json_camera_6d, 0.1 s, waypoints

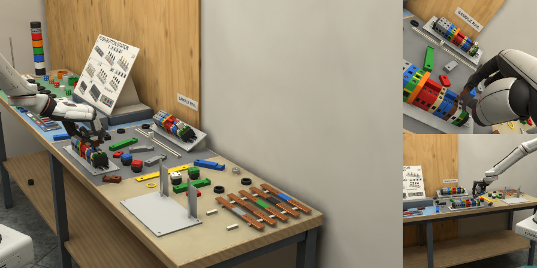R -374 35 1844, 25 85 46, 84 -43 34, 0, tips 30 74 170, 31 109 181, 9 62 105, -14 57 94, -30 56 85. Base. Camera 1532, 0 -94 -34
{"arm": {"position": [-0.374, 0.035, 1.844], "rotation": [-0.489, -0.301, 0.819, 0.835, -0.433, 0.340], "gripper": 0.000, "thumb": [0.030, 0.074, 0.170], "index": [0.031, 0.109, 0.181], "middle": [0.009, 0.062, 0.105], "ring": [-0.014, 0.057, 0.094], "little": [-0.030, 0.056, 0.085]}, "base": [0.000, 0.000, 0.000]}

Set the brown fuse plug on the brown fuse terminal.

{"arm": {"position": [-0.376, 0.039, 1.848], "rotation": [-0.466, -0.303, 0.831, 0.853, -0.404, 0.331], "gripper": 0.000, "thumb": [0.030, 0.080, 0.167], "index": [0.030, 0.098, 0.179], "middle": [0.009, 0.062, 0.105], "ring": [-0.014, 0.057, 0.094], "little": [-0.030, 0.056, 0.085]}, "base": [0.000, 0.000, 0.000]}
